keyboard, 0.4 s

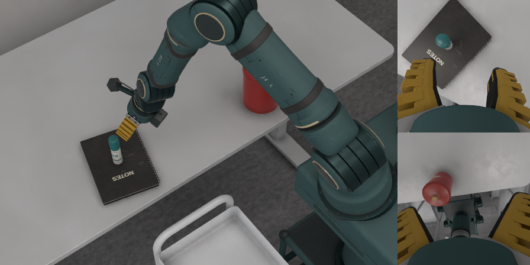R 178 1065 1341, 0 100 0, 81 0 58, 87. L -194 1262 998, -35 91 21, 54 1 84, 63. Camera 2147, -2 80 61, 100 3 0

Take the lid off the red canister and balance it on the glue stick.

L> d75 r10 w44 k1 e10 l2 x1
